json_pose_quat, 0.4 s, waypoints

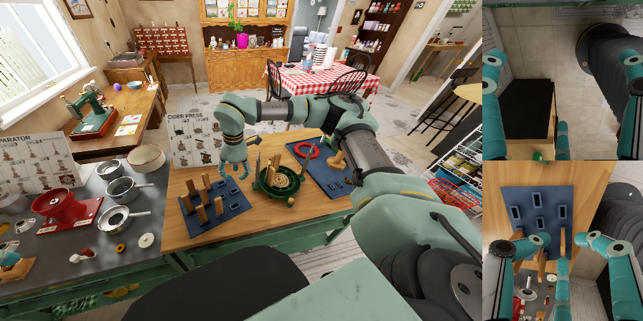R 471 -153 238, 0 -1 -100, -92 40 0, 36, tips 0 -26 147, 22 13 147, -22 13 147. L 293 380 363, 0 0 -100, 35 -93 0, 142, tips 0 82 147, 71 -41 147, -71 -41 147. Base. Head -22 43. Camera 102 -29 669, 68 -27 -69, -37 -93 0
{"right": {"position": [0.471, -0.153, 0.238], "rotation": [0.004, 0.546, -0.838, 0.004], "gripper": 0.036, "thumb": [0.000, -0.026, 0.147], "index": [0.022, 0.013, 0.147], "middle": [-0.022, 0.013, 0.147]}, "left": {"position": [0.293, 0.380, 0.363], "rotation": [0.001, -0.984, -0.180, 0.001], "gripper": 0.142, "thumb": [0.000, 0.082, 0.147], "index": [0.071, -0.041, 0.147], "middle": [-0.071, -0.041, 0.147]}, "base": [0.000, 0.000, 0.000], "head": [-0.377, 0.753]}

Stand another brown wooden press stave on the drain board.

{"right": {"position": [0.455, -0.073, 0.158], "rotation": [0.002, 0.749, -0.663, 0.003], "thumb": [0.000, -0.027, 0.147], "middle": [-0.023, 0.013, 0.147]}}
